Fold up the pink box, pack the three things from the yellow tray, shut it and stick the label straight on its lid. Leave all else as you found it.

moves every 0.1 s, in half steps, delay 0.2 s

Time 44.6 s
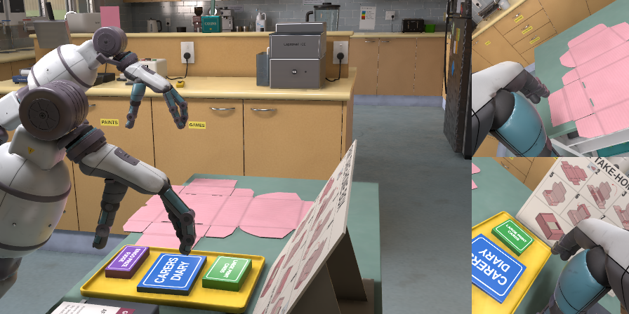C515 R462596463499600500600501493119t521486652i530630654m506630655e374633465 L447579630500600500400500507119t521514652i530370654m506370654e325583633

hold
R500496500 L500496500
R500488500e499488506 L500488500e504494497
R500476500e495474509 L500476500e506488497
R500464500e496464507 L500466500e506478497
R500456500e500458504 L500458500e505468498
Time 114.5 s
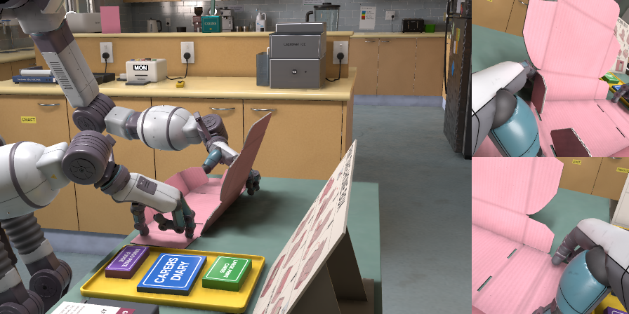C515 R462622534506591542598502482054t522507653i521608654m508554593e323598527 L487620608461554426412500547119t522545630i529339630m506340632e386588712

L500502478500480500500t500494504i500501501m500505505
L512502486t500492508m500508508
L515504489t501488511m500510509
Lt501488510m500511509
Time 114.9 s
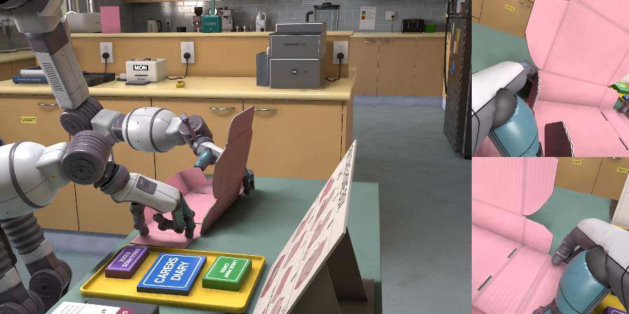C515 R462622534506591542598502482054t522508653i521609654m508554593e324598527 L485620605472554421406500533119t520544630i530340630m506343634e376590712

Ri498496501 L503506492t501489508m500511509
Lt501489508m500512509
L503506492t501497502m500512508
L504506494t501497500i500503502m500500499
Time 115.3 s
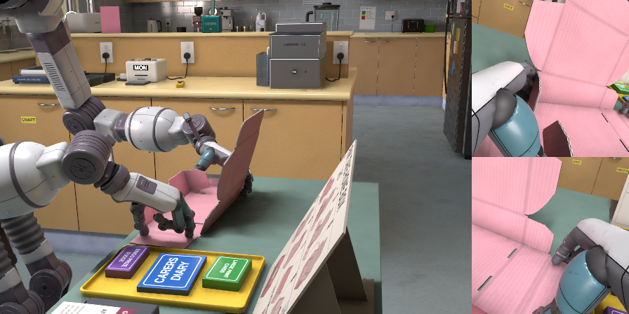C515 R462621534506591542598502482054t522508653i521608654m508554593e323597527 L486619605471554421406499534119t520539636i530340630m506354644e378590712

Ri499497500 Lt501496501i500504503m500499497
Lt501493504i500506504m500500497
L503504497t501493506i500504503m500501500
Lt501495504m500502501
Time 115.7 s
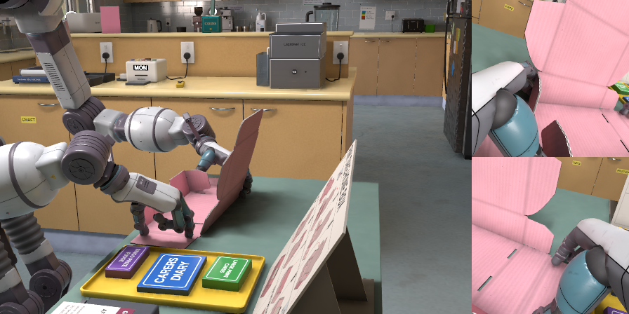C515 R462621534507591542598501482054t522507653i521608655m508554593e323597528 L486620605471554421406500534119t520538636i530342632m506357647e378590711

Li500501501m500502501
L503504497
L504504498t500498501m500502501
Li500502501m500503501
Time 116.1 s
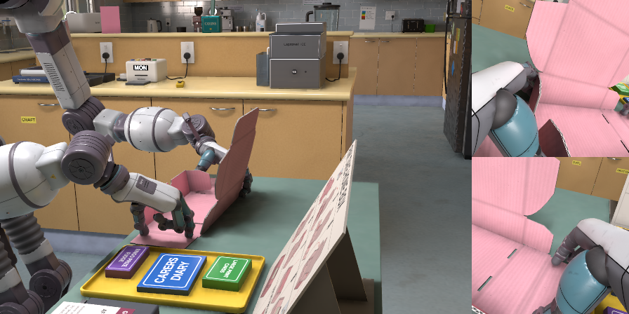C515 R462621534507591542598501482054t522507653i521608655m508554593e323597528 L486619605472554421406500533119t521533640i529344634m506358647e378590712

Lt499497502i500504503m500504502
Rt495511500 L504502500t499496502i500504503m500505502
L504502500501500502500t499495503i501504503
Lt500495502m500505501
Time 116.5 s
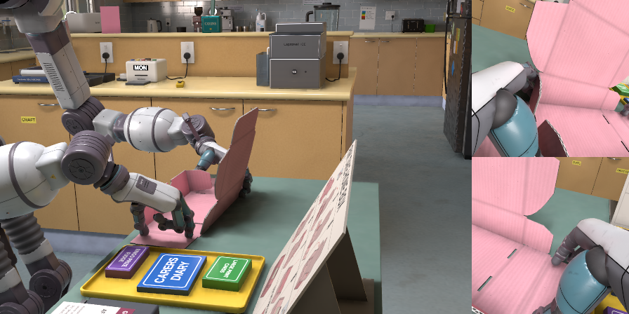C515 R462621534507591542598501482054t522507653i521608655m508554593e323598528 L487619605473554421406500533119t521532641i529346635m506359648e377590711

L503504501t500495503i500503502m500506502
Ri499498499 L503504501t500494503i500503502
Lt500494502i500504502m500507502
L504502500t500493502i500504502m500508502
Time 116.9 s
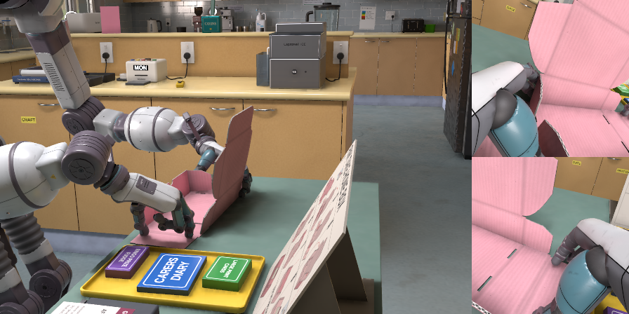C515 R462621534507591542598501482054t522507653i521608655m508554593e323597528 L487619605472554421406500533119t520528643i530349637m506360649e378590712

Lt500493502i500504502m500509502
Lt500493503i500503503m500509503
Lt500493503i500503503m499510503
Ri499497501 Li500505503
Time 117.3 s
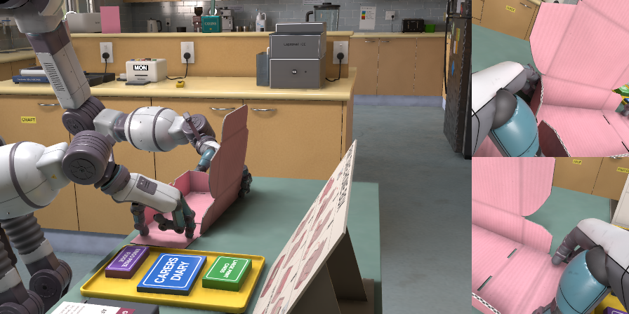C515 R462622534506591542598502482054t522507653i522608654m508554593e324597527 L487619605472554421406500533119t521523645i530353640m507362650e378590712

L502504499t500493502i500507503m499511502
Lt500492503i500507503m499512503
Lt500490503i500506503m499513503
Lt500490504
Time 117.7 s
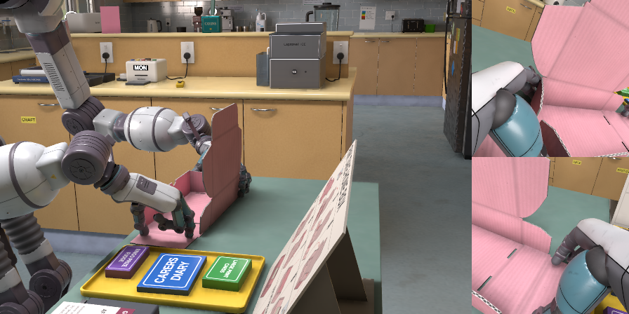C515 R462622533506591542598501482054t522507653i522608654m508554593e323597527 L487619606473554421406501533119t520521646i530358643m507364651e377590712

L503504501t500488504i500504502m499513503
Lt500487504i500504502m499513503
Lt499487503i500505502m499515503
Lt499487503i500506503m499516503
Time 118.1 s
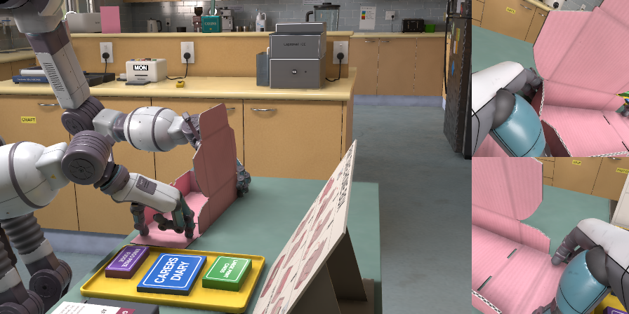C515 R462621533507591542598501482054t522507653i522608655m508554593e323597527 L487619606473554421406501533119t521519648i530364646m507364652e377590712

Ri498497500 Lm499517503
Rt494511499 Li500507503
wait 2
Rt494511500
Lt498489502i500508503
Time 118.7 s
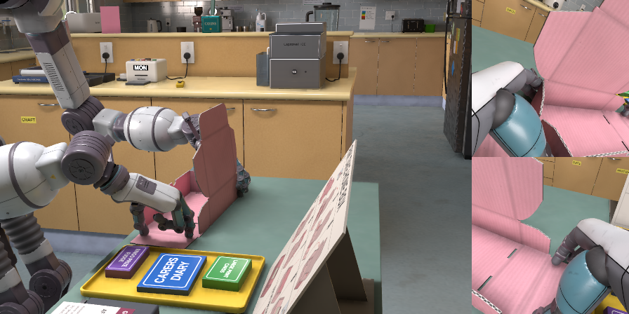C515 R462621534507591542598501482054t522507653i521608655m508554593e323597528 L487619606473554421406501533119t521518648i530363647m507364652e377590712

R501520502499500498500t494508500i498500500
R501494497499498498500
R504466494499496498500t494506500i499500500 L507502501i500509503
R508440494t498500500i500501500 L513494510
R507432495t503493501i501502500 L520492526
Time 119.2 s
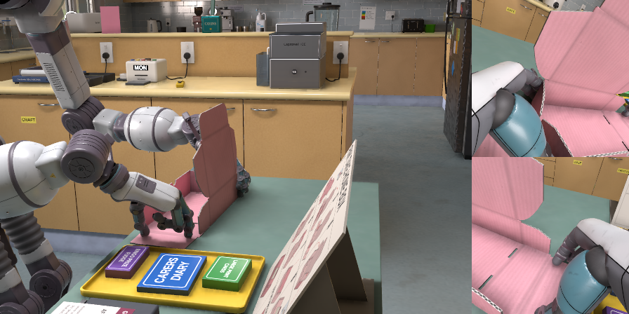C515 R462621533506591541598501482050t519512653i520609655m508554593e323597527 L487619606473554420406501533119t521518648i530364647m507364653e377590712

R504432498t505492500 L530496546t498489502i500510503
R505446502499492498500t504496500i501499500e525496481 L537502556
R510472504496480495500 L541504557
R510494504492470492500 L532510545
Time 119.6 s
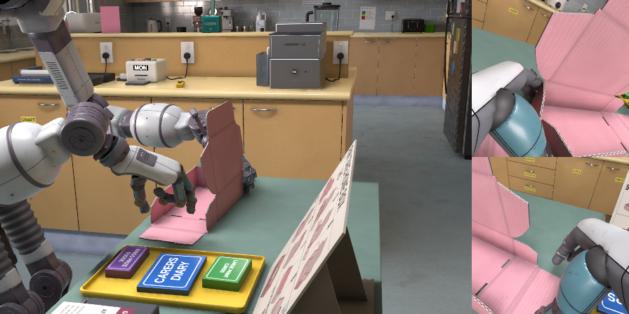C515 R464605532507591541599500484054t520508654i520610655m508554593e328597522 L492617613472554421406500533119t521518648i530365647m506365653e380588715

R510500504492466490500 L516516524
R509500505492464490500 L503516507
R509498505492464490500
R509498505492466490500
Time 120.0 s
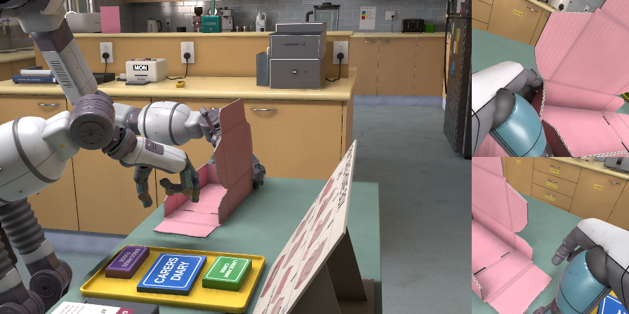C515 R466602533504593537600493506054t521508653i521609655m508554593e332594514 L498618621472554421406500533119t521519648i530364647m507365653e384586716

R509500507492466492500
R509500507492466492500e527486465
R510498504492466490500e530486468
R509498507492466490500e528486469
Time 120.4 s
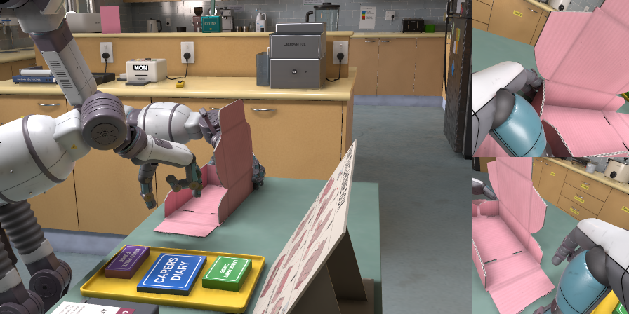C515 R468602534501595531594488533054t521508653i521609655m508554593e336590503 L498619621473554420406501533119t521519648i530364647m507364653e383586716

R510496504492466490500e532482467
R509498507492466492500e533482471
R510498504491466493500e534484473
R509500507490466491500
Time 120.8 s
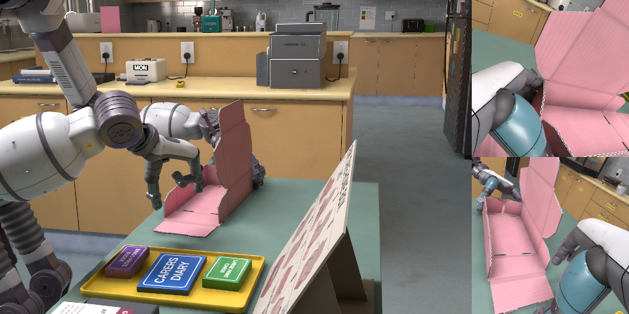C515 R470601535501597525581484556054t521508653i521609655m508554593e343587496 L498619621473554420406501533119t521519648i530364647m507364653e383587716

R509498505492466490500
R509496505492466492500
R509498507492466492500
R509498507492466490500
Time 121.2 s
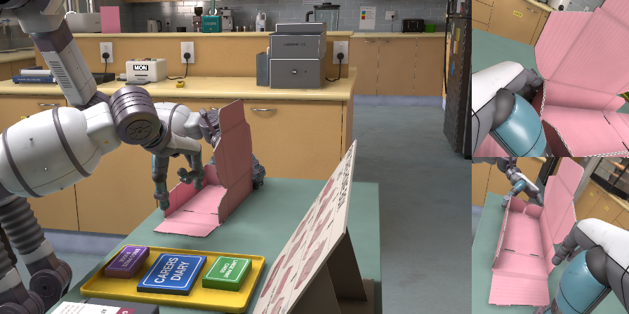C515 R472600536502598519563484576054t521508653i521609655m508554593e350583491 L498619621473554420406501533119t521519648i530364647m507364653e383587716

R509498507492466490500
R509498505493472494500
R505500502497486497500
hold
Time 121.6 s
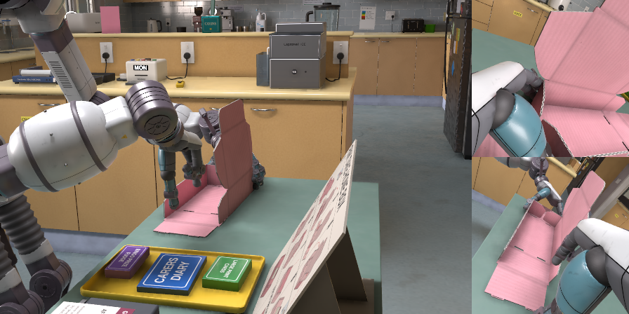C515 R474599537505599513541486590054t521508653i521609655m508554593e358580487 L498619621473554420406501533119t521519648i530364647m507364653e383587716

hold
hold
hold
hold
R501502502
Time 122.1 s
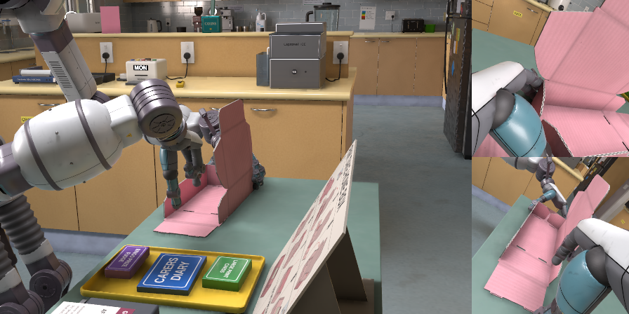C515 R474599537505599513538486592054t521508653i521609655m508554593e360579486 L498619621473554420406501533119t521519648i530364647m507364653e383587716

hold
hold
hold
R518482532 Lt498488502m498515502
R537466558e555508529
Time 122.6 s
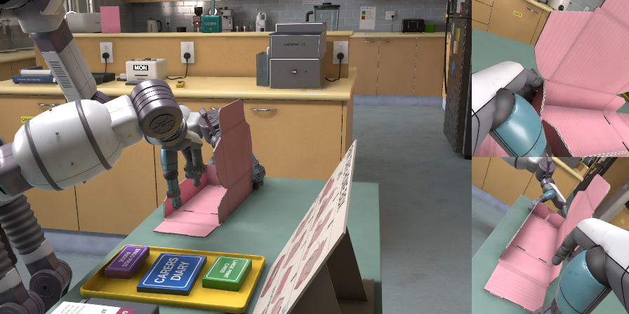C515 R474599537505599513538486592054t521508653i521609655m508554593e360579486 L498619621473554420406501533119t521519648i530364647m507364653e383587716

R561472546e571504531
R573490515e573494524
R579498491e570488516
R577498483e566486513
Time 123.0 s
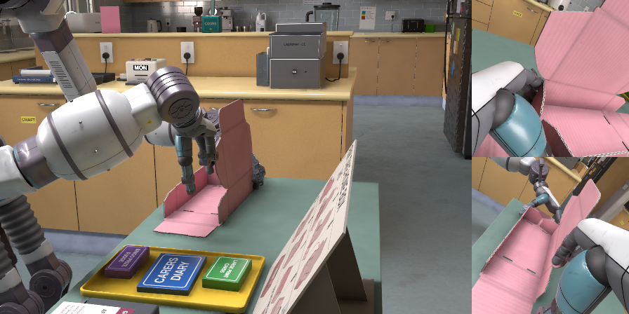C515 R483595546505599512538487592053t521508653i521608655m508554593e370580490 L498619621473554420406501533119t522518648i531364647m507364653e383587716

R572500485
R557498491
R503498497
R446502495
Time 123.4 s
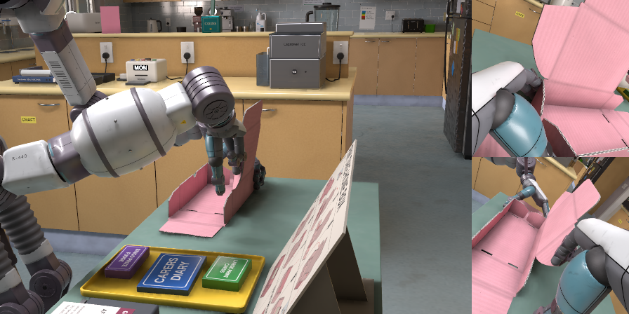C515 R499594543504599513537486592053t521508653i522607655m508554593e384577493 L498619621474554420405501532119t525518649i530363647m507364653e383587716

R423502476 Lt493489502i501511504
R432504457500504500500
R461520464501516502500
R486540482503530503500
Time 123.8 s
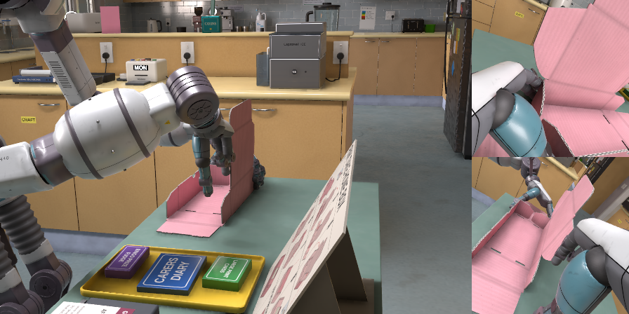C515 R489594539506599513538486592053t521508653i521608655m508554593e378577490 L498619621474554420405501532119t522518648i530363647m507364653e383587716

R496550491504538505500e445530525
R497548493503538503500
R497548493503538503500
R499550492503536501500
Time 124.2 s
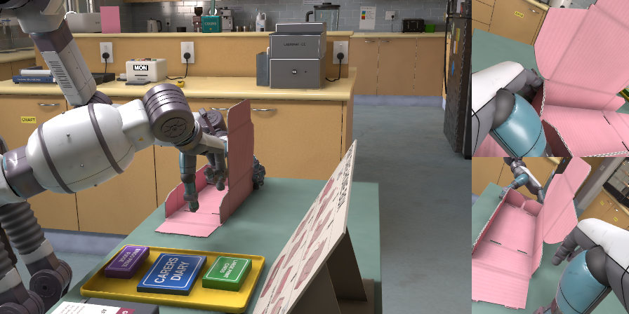C515 R485602535506599514557486581053t521508653i521608655m508554593e365581490 L498619621473554420405501532119t521519648i531364647m507364653e383587716

R505556507501524502500
R512558523
R515540537
R510520544499500498500
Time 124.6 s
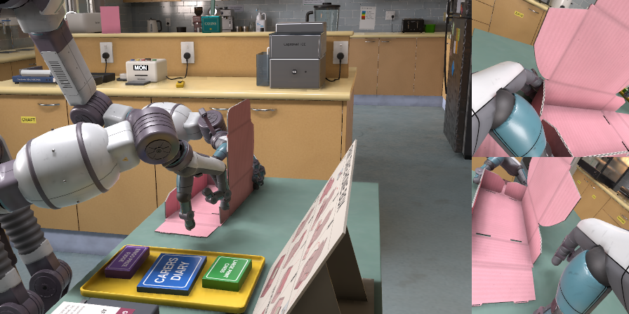C515 R485613535507599514573486567053t521508653i521608655m508554593e357586496 L498619621473554420405501532119t521518648i531364647m507364653e383587716

R490504539498494496500
R471502534498486496500e483506505
R465498530495476498500e491498495 Lt498488502i499510503
R469496535492472501500
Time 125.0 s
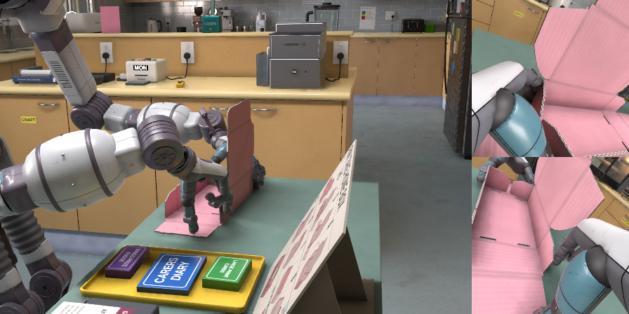C515 R485617543508599513571485569053t521508653i521608655m508554593e357588501 L498619621473554420405501532119t521519648i531364647m507364653e383587716

R482492540484472502500i501500500
R492492542476476506500
R499488544471480503500
R503488544469482498500i501501500
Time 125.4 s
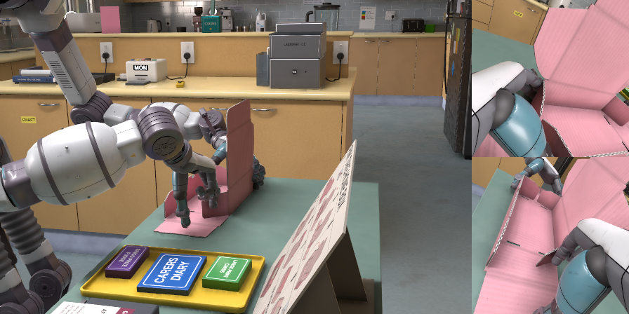C515 R479616551506600505556492582053t521508653i521608655m508554593e358587499 L498619621473554420406501533119t521518648i530364647m507364653e383586716

R507492549471482493500
R513496553476484489500i502508500
R524502553483486490500i501514499
R532506551490488491500i501522499 Lt503482504i500504501m499513502
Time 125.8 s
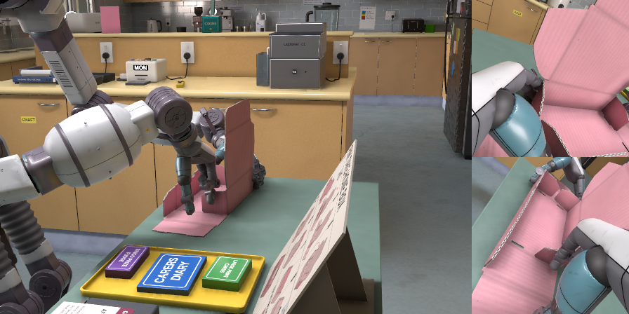C515 R481613558510598484546509588047t521508653i521595655m508554593e368585498 L498619622472554421406500534119t519519648i530364647m507364653e384586717

R541508546495490493500i500530499
R543500519497496497500i501514498 Lt500482504i499505502
R503498492501502502500i500508499 Lt497483503i499507502
R462500471505506507500i499503499e460504482
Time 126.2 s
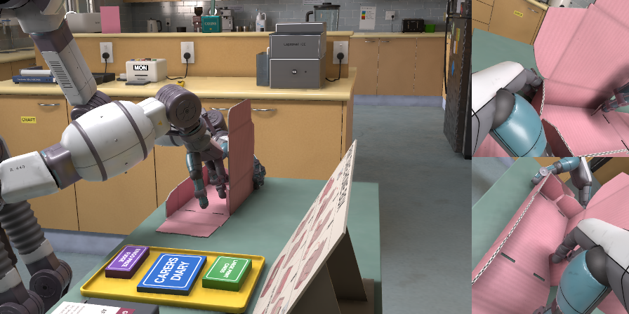C515 R487614566517596479541512590055t521508653i523612654m508554593e375586503 L498619622473554420406501533119t522517649i530362646m507363652e383586716

R449504452512508508500i499498500e443504472 Lt496484503
R463504442519512509500i499495501e446498470
R480506441524514511500i499492501e455496475
R488508444525510513500i499492501e466494480
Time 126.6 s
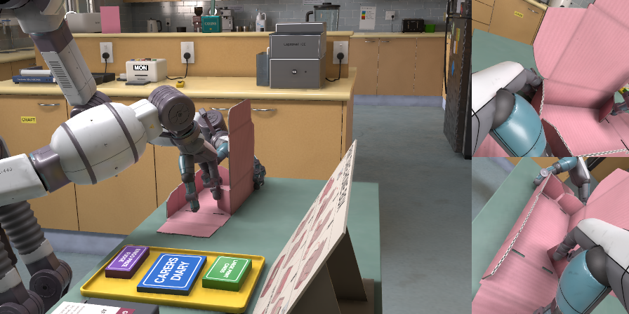C515 R482614560512598484544509589058t521508653i522617653m508554593e370586500 L498619621473554420405501532119t521517649i530362646m507363652e383587716

R481510460518494508500 Lt496484503i501507503m500515503
R476506473512480502500
R482504488504484500500
R494504496
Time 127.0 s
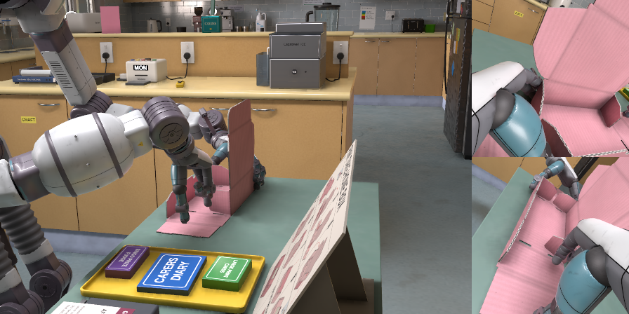C515 R477615550506600499545498589054t521508653i521609654m508554593e362584495 L498619621473554420405501532119t521517649i530362646m507363652e383587716

R500502500500498500500
Lt495485503i500508503m499516503
hold
R499502498501498502500
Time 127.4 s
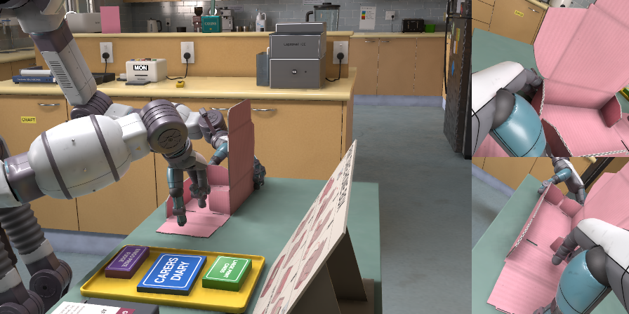C515 R475615549506600501540497592054t521508653i521609654m508554593e361583493 L498619621473554420405500532119t521517649i531362646m508363652e383586716

R488504492503488501500
R474506485506476500500
R467506479508468499500
R467506479508466499500
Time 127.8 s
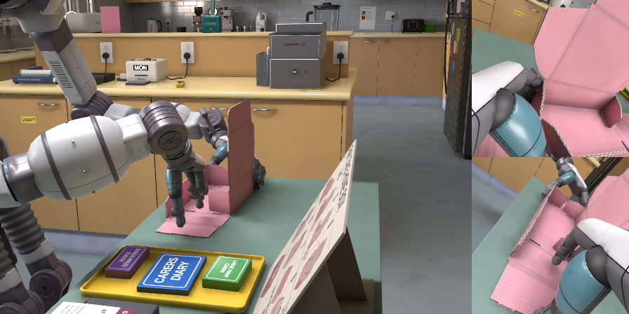C515 R474616548505600503534495594054t521508653i521609654m508554593e361582492 L498619621473554420405500532119t520518649i531362647m508363652e383586716

R469506478508468499500
R466506482508468499500
R460504488509470501500
R452504499507474501500
